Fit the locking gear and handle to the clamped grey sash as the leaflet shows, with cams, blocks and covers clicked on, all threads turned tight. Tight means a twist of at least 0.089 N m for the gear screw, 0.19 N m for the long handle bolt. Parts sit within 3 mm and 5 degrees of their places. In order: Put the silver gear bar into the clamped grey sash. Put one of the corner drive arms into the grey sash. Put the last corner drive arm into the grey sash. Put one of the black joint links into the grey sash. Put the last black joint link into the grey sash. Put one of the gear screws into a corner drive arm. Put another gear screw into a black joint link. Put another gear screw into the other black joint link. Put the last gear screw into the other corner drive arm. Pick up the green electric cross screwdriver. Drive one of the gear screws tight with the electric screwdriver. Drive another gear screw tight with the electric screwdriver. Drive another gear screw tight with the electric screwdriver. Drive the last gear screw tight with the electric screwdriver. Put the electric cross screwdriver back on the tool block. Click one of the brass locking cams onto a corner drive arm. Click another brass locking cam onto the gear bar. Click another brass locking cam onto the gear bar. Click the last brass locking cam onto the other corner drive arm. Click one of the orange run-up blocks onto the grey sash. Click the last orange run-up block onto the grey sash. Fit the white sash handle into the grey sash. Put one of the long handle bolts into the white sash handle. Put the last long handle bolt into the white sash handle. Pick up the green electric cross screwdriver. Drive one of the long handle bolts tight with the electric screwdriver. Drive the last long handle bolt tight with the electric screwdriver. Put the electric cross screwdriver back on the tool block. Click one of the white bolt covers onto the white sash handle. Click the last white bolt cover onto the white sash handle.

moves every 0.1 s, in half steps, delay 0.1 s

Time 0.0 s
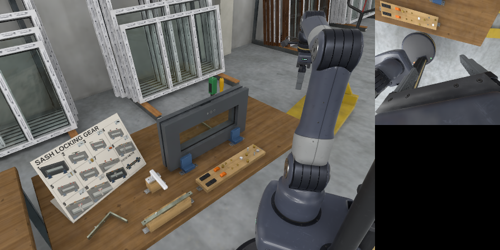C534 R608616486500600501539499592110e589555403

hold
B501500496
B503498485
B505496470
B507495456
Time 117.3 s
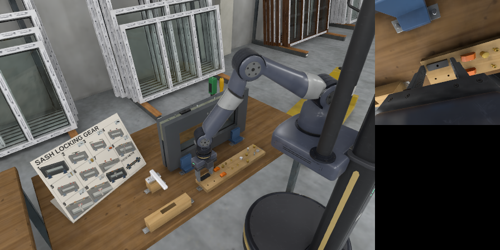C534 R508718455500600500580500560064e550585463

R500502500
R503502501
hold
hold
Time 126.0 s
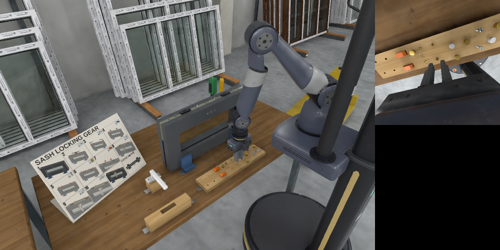C534 R549711472501600500580500560018e559567473

hold
hold
hold
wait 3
R501508504500498500500
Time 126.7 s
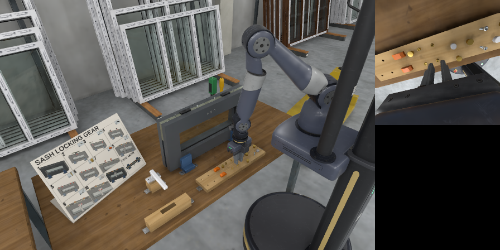C534 R549712472500600500580500559018e559568472

R500518506
R500520504
R501518502
R503516501
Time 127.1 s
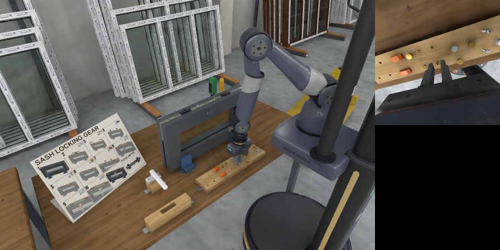C534 R549715472500600500580500560018e556572473

R501512502
R500506500
R502504499
hold
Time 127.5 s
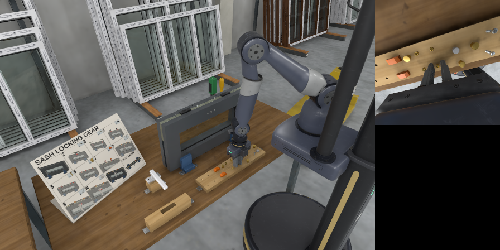C534 R549718472500600500580500560018e555574473

hold
R501498502500500500482
hold
hold
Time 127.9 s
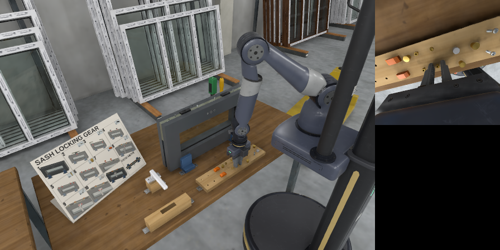C534 R549718473500600500580500560009e555574473

hold
hold
hold
R502472499
R503444501
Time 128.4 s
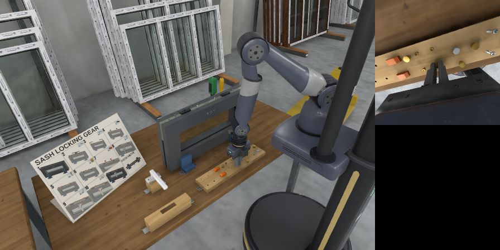C534 R549717473500600500580500560008e556572473

R504434516
R504436533
R506428549
R508418559
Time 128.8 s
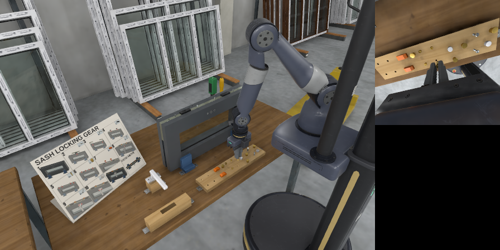C534 R549703477500600500580500560008e567559479

R509412561
R509410557
R510406554500500500500
R511406551
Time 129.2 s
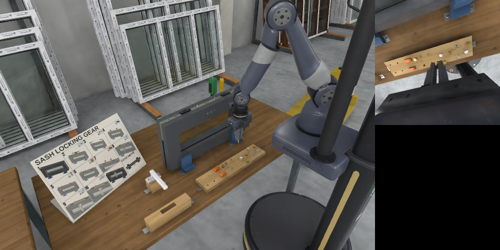C534 R551683490500600500580500560008e586544486

R513408551
R511408551
R511408556
R512412558
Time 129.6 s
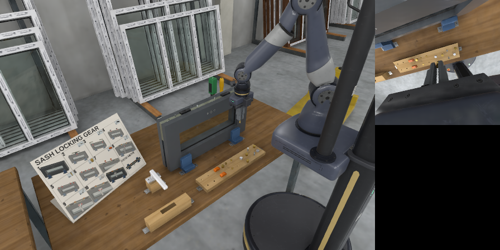C534 R553662502500600500580500560008e605536486

R511420567
R511430577
R510444588
R507460596
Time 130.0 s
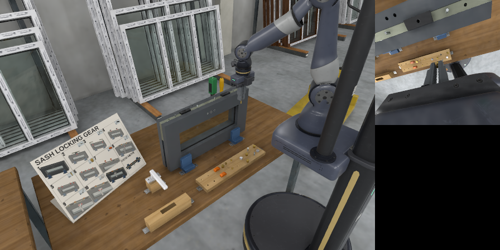C534 R555645518500600500580500560008e615534487

R505480601
R502494600500500500500
R502504583
R501510558
